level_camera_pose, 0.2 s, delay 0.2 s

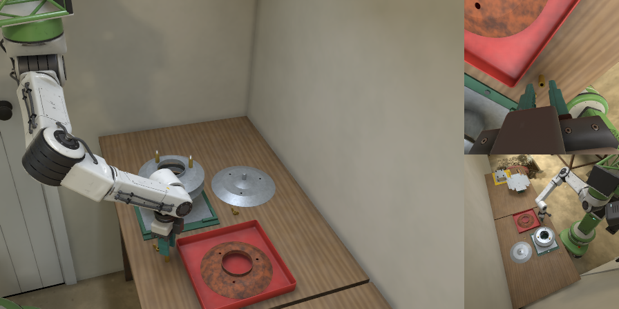R -125 989 913, 0 100 0, -32 0 -95, 27. Base. Camera 1044, 4 58 81, 100 -6 0
R469747478500600500468500405027 B500500500

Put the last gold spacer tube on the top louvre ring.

R469754478
